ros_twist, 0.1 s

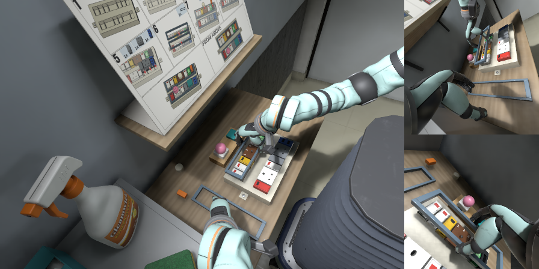R 429 49 84, -12 -3 -99, 99 -1 -12, 54, tips 13 5 105, 17 71 105, 3 71 105. L 373 294 123, 0 0 -100, -71 71 0, 51, tips 13 -7 105, 18 -71 106, 4 -70 105. Base. Camera 269 408 671, 43 -44 -79, -82 -56 -14

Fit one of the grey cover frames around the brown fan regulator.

right_twist: {linear: {x: 0.000, y: 0.001, z: -0.027}, angular: {x: 0.03, y: 0.06, z: 0.00}}
right_gripper: {position: 0.039}
right_thumb: {thumb_x: 0.000, thumb_y: 0.000, thumb_z: 0.000}
right_index: {index_x: 0.000, index_y: 0.000, index_z: 0.000}
right_middle: {middle_x: 0.000, middle_y: 0.000, middle_z: 0.000}
left_twist: {linear: {x: 0.000, y: 0.000, z: 0.000}, angular: {x: 0.00, y: 0.00, z: 0.00}}
left_gripper: {position: 0.050}
left_thumb: {thumb_x: 0.000, thumb_y: 0.000, thumb_z: 0.000}
left_index: {index_x: 0.000, index_y: 0.000, index_z: 0.000}
left_middle: {middle_x: 0.000, middle_y: 0.000, middle_z: 0.000}
cmd_vel: {linear: {x: 0.000, y: 0.000}, angular: {z: 0.00}}
